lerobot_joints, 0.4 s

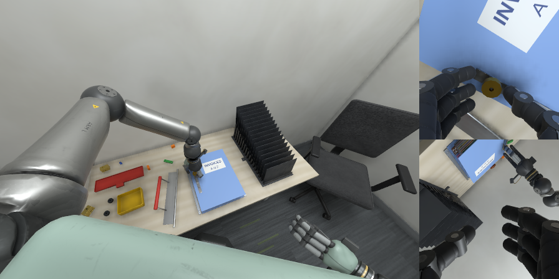R joints -15 97 -80 129 53 27 -8, 272 -276 240, 68 69 -26, -41 65 64, 32, tips 0 -26 145, 23 23 147, 0 24 147, -23 24 146. L joints 88 25 -126 100 -56 -11 -141, 470 160 82, 4 6 -100, -56 -82 -7, 33, tips 0 26 145, 23 -25 147, 0 -24 147, -23 -24 147. Torso joints 855. Base. Head 10 50. Camera 130 12 797, 63 11 -77, 17 -98 0
{"right_j1.pos": -14.7, "right_j2.pos": 96.9, "right_j3.pos": -80.3, "right_j4.pos": 129.0, "right_j5.pos": 53.4, "right_j6.pos": 27.5, "right_j7.pos": -8.4, "right_grip.pos": 25, "right_thumb_x.pos": 0.0, "right_thumb_y.pos": -25.9, "right_thumb_z.pos": 144.6, "right_index_x.pos": 23.0, "right_index_y.pos": 23.3, "right_index_z.pos": 146.7, "right_middle_x.pos": 0.0, "right_middle_y.pos": 23.5, "right_middle_z.pos": 146.6, "right_ring_x.pos": -23.0, "right_ring_y.pos": 23.8, "right_ring_z.pos": 146.3, "left_j1.pos": 88.2, "left_j2.pos": 25.1, "left_j3.pos": -126.2, "left_j4.pos": 99.9, "left_j5.pos": -56.3, "left_j6.pos": -10.6, "left_j7.pos": -141.1, "left_grip.pos": 26, "left_thumb_x.pos": 0.0, "left_thumb_y.pos": 26.3, "left_thumb_z.pos": 144.5, "left_index_x.pos": 23.0, "left_index_y.pos": -24.5, "left_index_z.pos": 146.6, "left_middle_x.pos": 0.0, "left_middle_y.pos": -24.0, "left_middle_z.pos": 146.5, "left_ring_x.pos": -23.0, "left_ring_y.pos": -24.0, "left_ring_z.pos": 146.9, "t1.pos": 854.7, "forward.pos": 0.0, "left.pos": 0.0, "turn_left.pos": 0.0, "pan.pos": 10.1, "tilt.pos": 50.0}

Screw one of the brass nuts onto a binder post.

{"right_j1.pos": -14.7, "right_j2.pos": 96.9, "right_j3.pos": -80.3, "right_j4.pos": 129.0, "right_j5.pos": 53.4, "right_j6.pos": 27.4, "right_j7.pos": -8.4, "right_grip.pos": 25, "right_thumb_x.pos": 0.0, "right_thumb_y.pos": -25.6, "right_thumb_z.pos": 144.5, "right_index_x.pos": 23.0, "right_index_y.pos": 23.1, "right_index_z.pos": 146.4, "right_middle_x.pos": 0.0, "right_middle_y.pos": 23.0, "right_middle_z.pos": 147.0, "right_ring_x.pos": -23.0, "right_ring_y.pos": 23.9, "right_ring_z.pos": 146.2, "left_j1.pos": 84.2, "left_j2.pos": 26.6, "left_j3.pos": -118.9, "left_j4.pos": 97.3, "left_j5.pos": -63.3, "left_j6.pos": -10.2, "left_j7.pos": -105.5, "left_grip.pos": 27, "left_thumb_x.pos": 0.0, "left_thumb_y.pos": 26.5, "left_thumb_z.pos": 145.1, "left_index_x.pos": 23.0, "left_index_y.pos": -23.8, "left_index_z.pos": 146.8, "left_middle_x.pos": 0.0, "left_middle_y.pos": -23.8, "left_middle_z.pos": 146.4, "left_ring_x.pos": -23.0, "left_ring_y.pos": -24.2, "left_ring_z.pos": 146.8, "t1.pos": 854.7, "forward.pos": 0.0, "left.pos": -0.2, "turn_left.pos": 0.0, "pan.pos": 10.1, "tilt.pos": 50.0}
